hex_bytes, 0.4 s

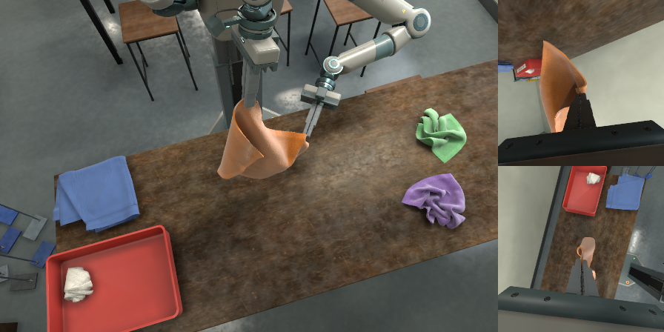R -25 605 430, -12 96 -24, -37 18 91, 3. L 159 959 539, -38 17 -91, 92 -1 -39, 2. Base. Camera 1238, -4 91 40, 100 4 0

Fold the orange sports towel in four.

93A9079DE8A654182CFFF7AA9805CAA7A880867FFF800800800
